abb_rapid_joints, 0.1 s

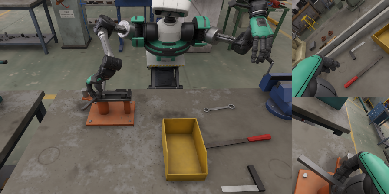R joints 131 34 -133 64 -84 107 -48, 575 -394 146, 0 0 -100, -45 -89 0, 8, tips 16 35 125, 24 58 126, 7 58 126, -10 43 56, -22 42 51. L joints 101 36 -34 83 54 -114 24, 574 263 363, 0 0 -100, -100 0 0, 96, tips 15 12 123, 21 -106 124, 4 -106 125, -13 -107 122, -28 -104 102. Torso joints 201. Camera 1269 -169 707, -77 1 -64, 1 100 0
T_ROB_R: MoveAbsJ [130.8,34.4,-132.8,64.2,-83.6,106.9,-47.6], vmax, fine, tool0;
T_ROB_R: g_MoveTo 8.2;
T_ROB_R: Set_thumb [15.9,34.9,124.5];
T_ROB_R: Set_index [24.3,58.3,126.1];
T_ROB_R: Set_middle [7.0,57.8,125.9];
T_ROB_R: Set_ring [-10.1,43.4,55.7];
T_ROB_R: Set_little [-22.0,41.8,50.7];
T_ROB_L: MoveAbsJ [100.5,36.5,-33.9,82.6,54.2,-113.6,24.1], vmax, fine, tool0;
T_ROB_L: g_MoveTo 96.0;
T_ROB_L: Set_thumb [15.1,12.0,123.1];
T_ROB_L: Set_index [21.1,-105.7,124.2];
T_ROB_L: Set_middle [4.0,-106.2,125.3];
T_ROB_L: Set_ring [-12.5,-106.9,121.5];
T_ROB_L: Set_little [-28.1,-104.4,102.2];
Set_torso [201.0];

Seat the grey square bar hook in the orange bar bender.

T_ROB_R: MoveAbsJ [130.9,34.4,-132.7,64.3,-83.6,106.9,-47.7], vmax, fine, tool0;
T_ROB_R: g_MoveTo 10.2;
T_ROB_R: Set_thumb [15.8,34.7,124.5];
T_ROB_R: Set_index [24.3,60.3,126.1];
T_ROB_R: Set_middle [7.0,59.8,125.9];
T_ROB_R: Set_ring [-10.2,43.7,55.4];
T_ROB_R: Set_little [-21.6,41.8,50.7];
T_ROB_L: MoveAbsJ [100.5,36.5,-33.9,82.6,54.2,-113.6,24.0], vmax, fine, tool0;
